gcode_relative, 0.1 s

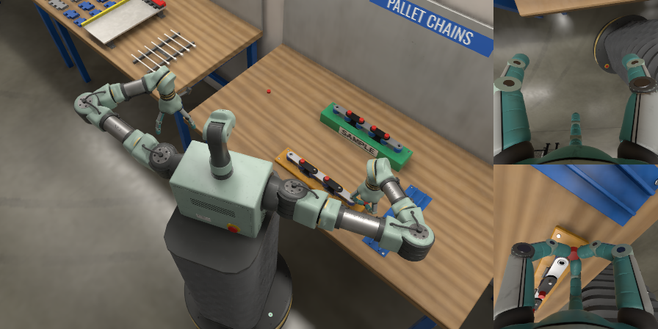R 264 -455 904, 0 -1 -100, -91 41 -1, 13, tips 0 -17 132, 10 6 132, -13 8 132. L 331 360 1009, 0 0 -100, 0 -100 0, 142, tips 0 82 147, 71 -41 147, -71 -41 147. Base. Camera -574 -346 2294, 51 23 -83, 35 -94 -4

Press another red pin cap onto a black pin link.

T1 G91 G1 X8.6 Y20.8 Z0.9 A0.0 B0.0 C0.0 S0.0
